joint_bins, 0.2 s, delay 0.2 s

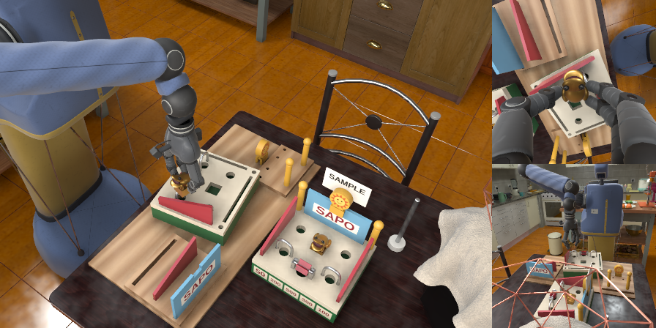R joints 128 32 -119 114 -70 25 12, 689 -141 191, 0 -1 -100, -92 39 0, 40, tips 0 -32 177, 15 30 178, -15 31 178. Torso joints 563. Base. Camera 1229 -756 1139, -34 58 -74, 84 54 3

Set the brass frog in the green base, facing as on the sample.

124 123 132 125 126 126 159 42 128 128 128 128 128 128 128 128 128 128 128 128 128
